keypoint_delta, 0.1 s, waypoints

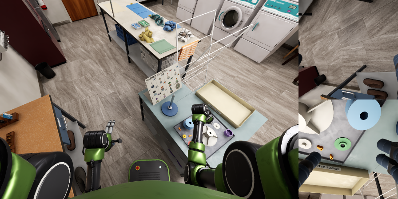R 399 823 344, 15 95 27, -87 0 49, 78, tips 0 -48 146, 12 48 147, -12 48 147. L -233 722 209, -1 77 64, 1 64 -77, 126, tips 0 75 145, 12 -74 147, -12 -74 147. Base. Camera 1050, 0 84 54, 100 0 0

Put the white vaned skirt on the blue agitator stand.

R528539464511491491542492519t500500500i500499500m500499500 L501500500499500501499500500 B500499500
